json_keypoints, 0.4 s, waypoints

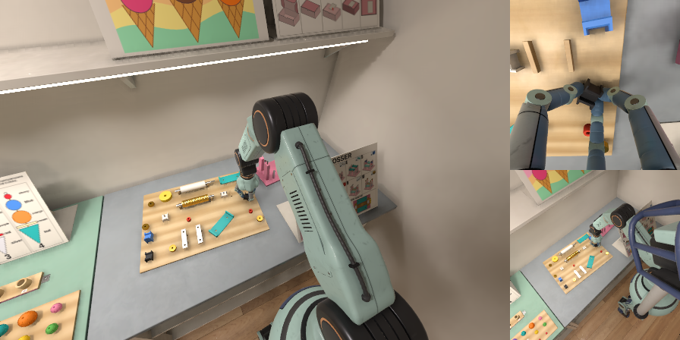R 534 -7 24, 0 0 -100, -59 -81 0, 16, tips 0 -25 147, 9 8 147, -8 9 147. Base. Camera 41 178 754, 63 -28 -72, -40 -91 0
{"arm": {"points": [534.1, -7.1, 144.2, 545.1, 7.3, 24.1, 523.7, -22.2, 24.2], "thumb": [0.0, -25.2, 147.2], "index": [8.5, 7.9, 147.2], "middle": [-8.1, 8.7, 147.3]}, "base": [0.0, 0.0, 0.000]}

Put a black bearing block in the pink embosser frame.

{"arm": {"points": [543.3, -26.9, 260.8, 549.3, -19.0, 140.7, 537.8, -36.7, 140.8], "thumb": [0.0, -13.2, 142.3], "index": [7.7, 1.1, 145.5], "middle": [-6.7, 2.0, 145.5]}}
